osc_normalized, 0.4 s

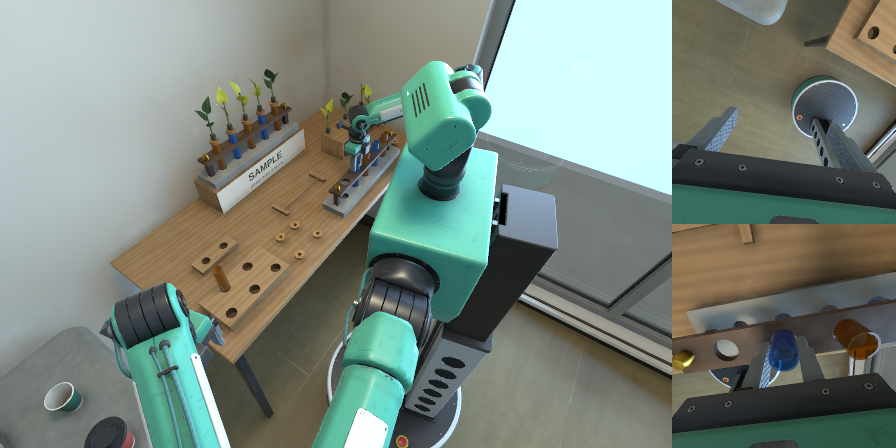R 367 -495 977, 1 0 -100, -22 -97 0, 31. L 365 432 1222, 0 0 -100, 0 -100 0, 110. Base. Camera 66 548 1852, 23 -62 -75, -94 -35 0

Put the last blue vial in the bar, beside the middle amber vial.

[0.002, 0.003, -0.013, 0.003, 0.003, 0.000, 0.05, 0.000, 0.000, 0.000, 0.000, 0.000, 0.000, -1.00, 0.000, 0.000, 0.000]
